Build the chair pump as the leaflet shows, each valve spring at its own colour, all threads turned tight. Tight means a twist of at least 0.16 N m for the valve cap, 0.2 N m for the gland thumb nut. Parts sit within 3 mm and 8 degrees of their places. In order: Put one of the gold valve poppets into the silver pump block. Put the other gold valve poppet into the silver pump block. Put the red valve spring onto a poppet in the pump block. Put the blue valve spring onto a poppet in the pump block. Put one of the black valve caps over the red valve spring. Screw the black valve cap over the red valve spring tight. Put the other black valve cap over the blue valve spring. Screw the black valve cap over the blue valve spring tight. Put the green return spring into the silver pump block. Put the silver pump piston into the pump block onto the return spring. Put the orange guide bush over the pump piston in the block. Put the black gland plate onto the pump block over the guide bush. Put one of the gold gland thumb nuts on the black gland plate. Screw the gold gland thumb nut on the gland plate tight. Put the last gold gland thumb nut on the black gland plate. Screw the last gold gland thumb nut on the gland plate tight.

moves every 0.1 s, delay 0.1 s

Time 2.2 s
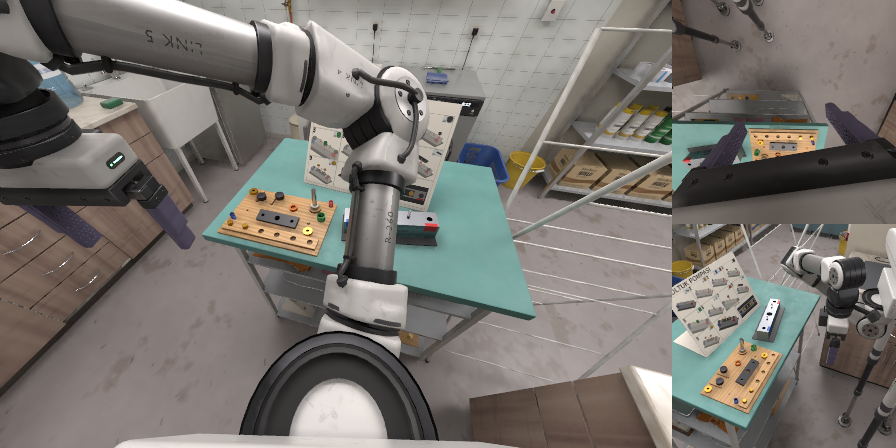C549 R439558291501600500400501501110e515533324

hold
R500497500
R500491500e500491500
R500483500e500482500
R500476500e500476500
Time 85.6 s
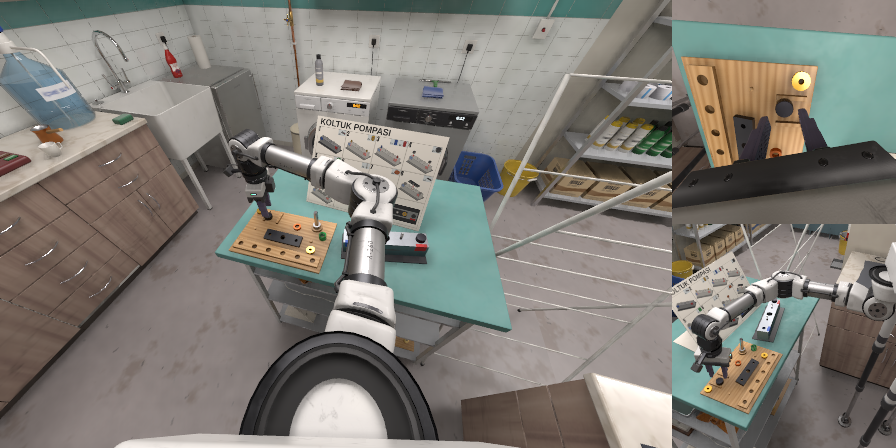C549 R441635382500600499496501600039e518581336

hold
R500500500500500500500
hold
hold
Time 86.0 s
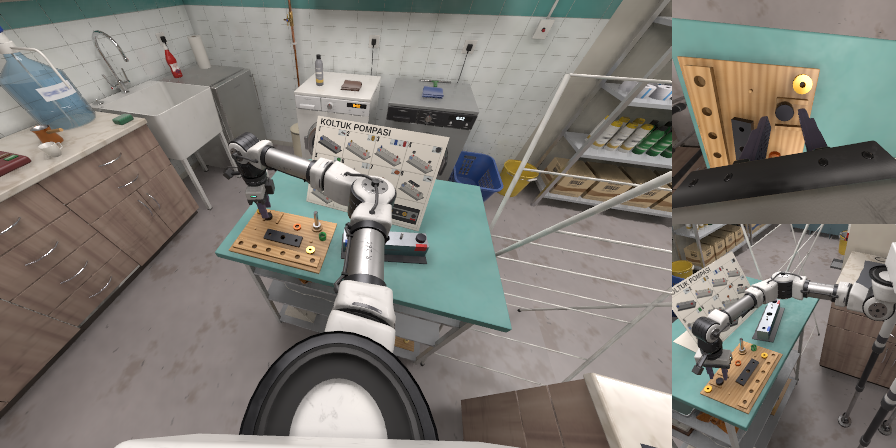C549 R441636382500600500495500600039e517582336

R500505501
R500510501
R500514501
R500513500e500509500
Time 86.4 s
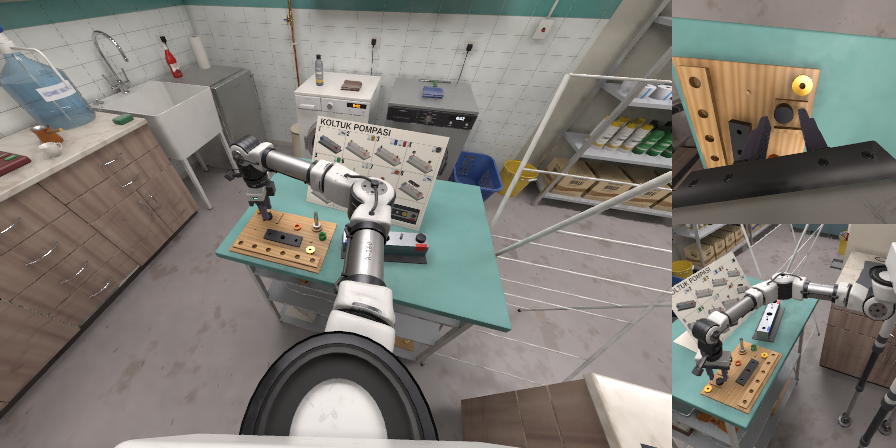C549 R441639383500600500495500600039e517583336

R500510499e500510500
R500507500e500506500
hold
hold
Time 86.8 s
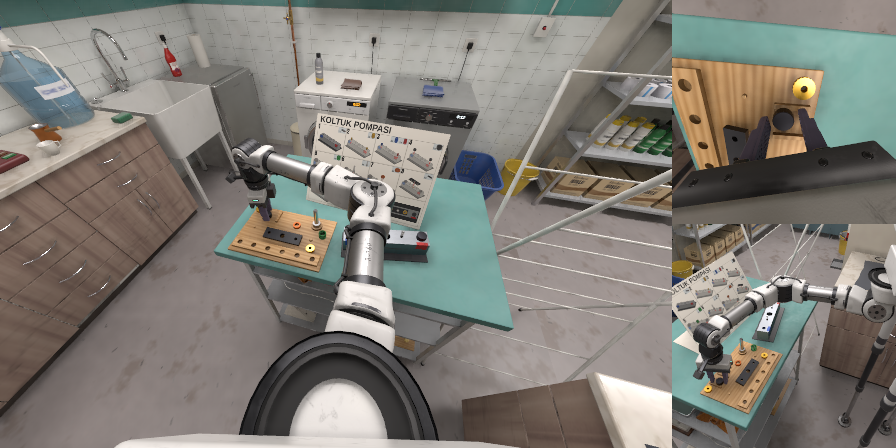C549 R441640383500600500496500600039e517584336

hold
R500501500500500500460
hold
hold
hold
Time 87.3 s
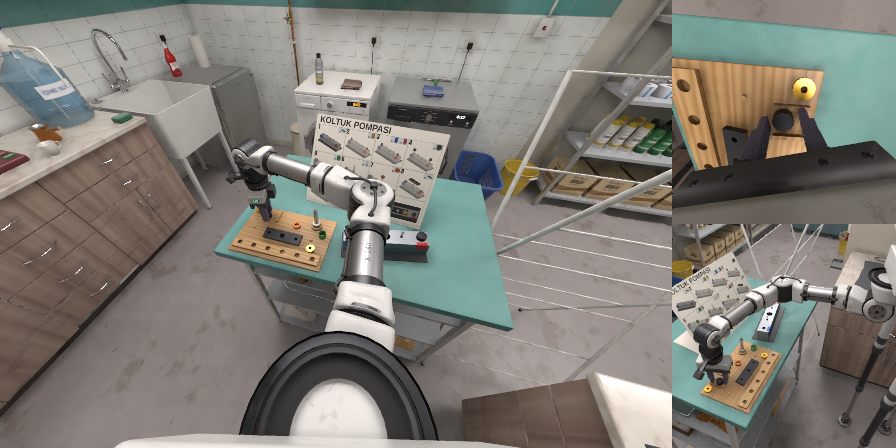C549 R441641383500600500496500600039e517584336

hold
hold
hold
hold
R501496500
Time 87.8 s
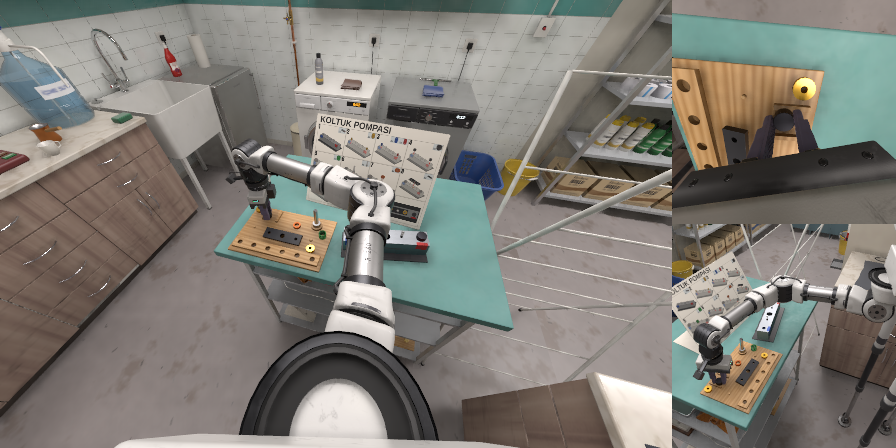C549 R441641383500600500496500600026e517584336

R501489500
R503480498500497500500
R507472496500493500500
R517467493500485500500
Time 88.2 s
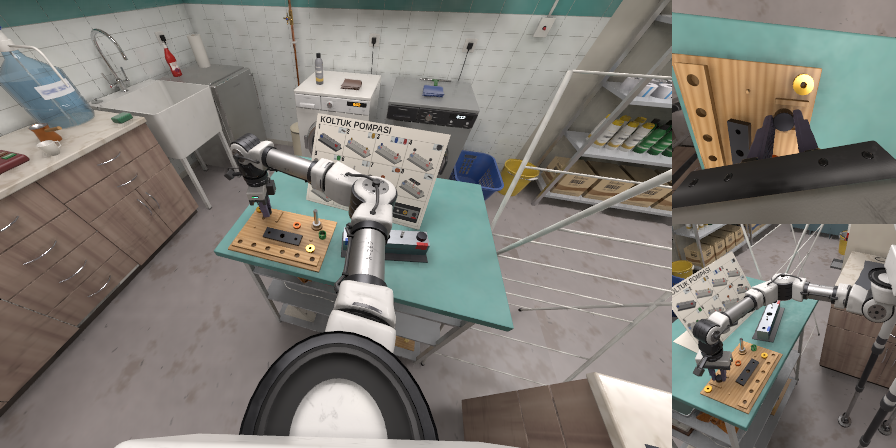C549 R442635382500600500493500600026e518582336

R530466488500475500500
R540468484500466500500
R546473481500460500500
R549478480500456500500e545496481
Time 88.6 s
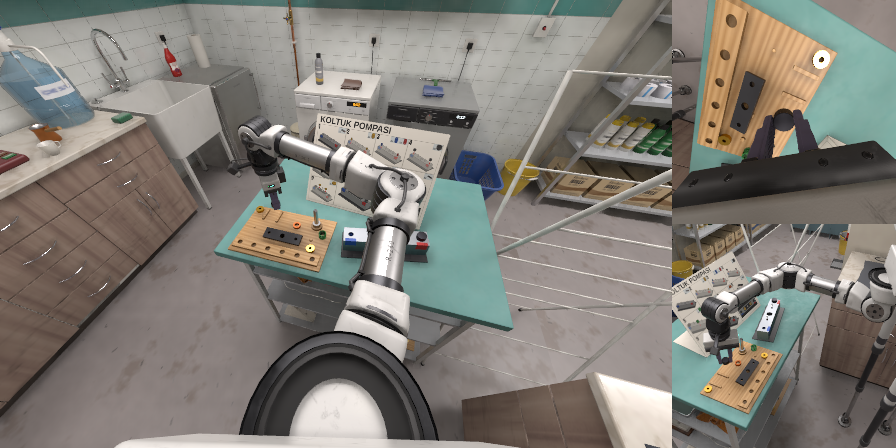C549 R454622377500600500457500590026e529575333

R552484478499455500500e548499476
R553488478499454500500e547488472
R553491478499454500500e545487469
R553493478500454500500
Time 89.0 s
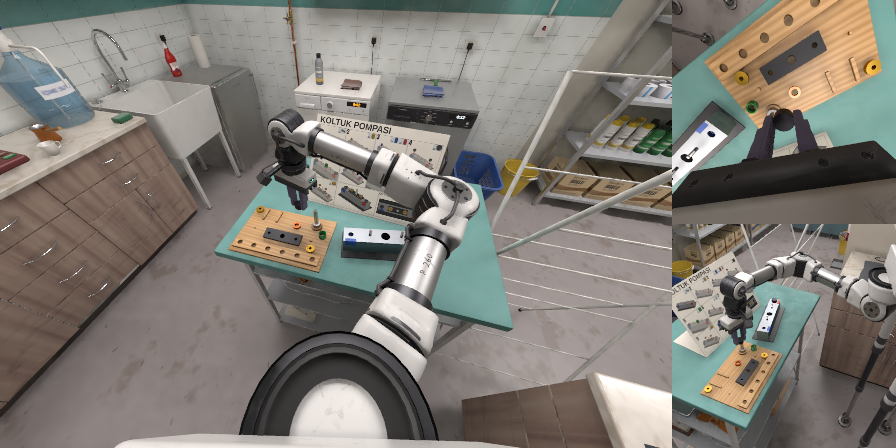C549 R475616368500600500412500547026e548573323

R553498478500453500500
R553503478500454500500e540495460
R551509478499455499500e538496458
R545514481500461499500e531504462
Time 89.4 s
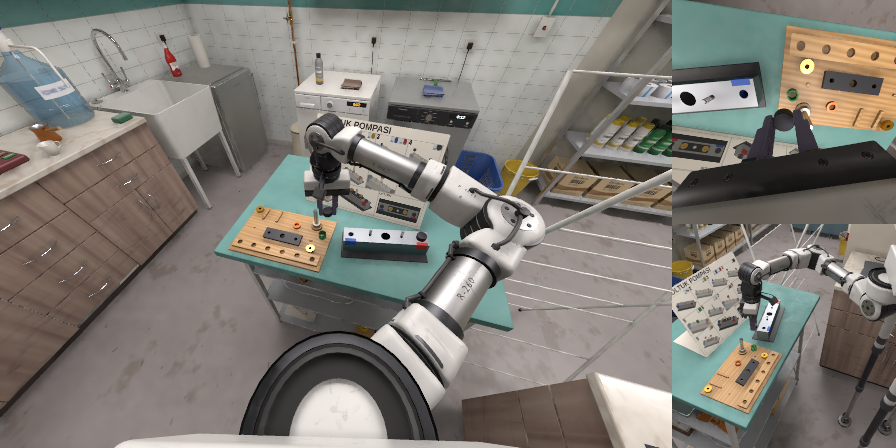C549 R497616359500600500401500484026e566572309

R535521485500468500500
R524523491500479500500
R512520495500489500500
R504514498500496499500
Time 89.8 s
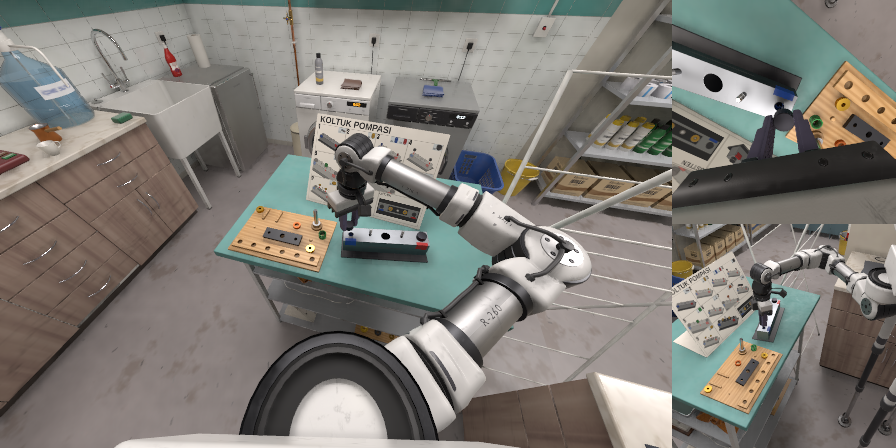C549 R509624354499600500415499447026e576575296

hold
hold
hold
R502501500
R503504501
